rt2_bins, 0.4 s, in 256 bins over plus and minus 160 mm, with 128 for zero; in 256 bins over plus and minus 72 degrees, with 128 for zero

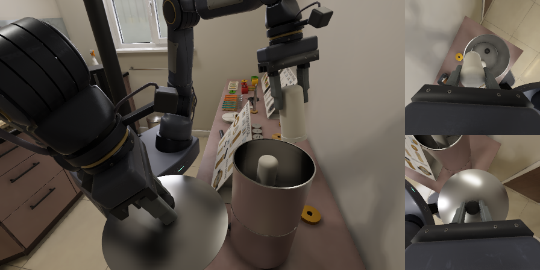R 468 -217 1202, 18 33 -93, 88 -48 0, 31. L 526 114 1268, 27 -5 -96, -58 -80 -12, 50. Base. Camera 651 -326 1445, -57 64 -52, 76 64 -5

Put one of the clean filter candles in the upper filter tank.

0 128 127 128 128 128 128 255 123 77 121 127 130 118 162 128 128 128
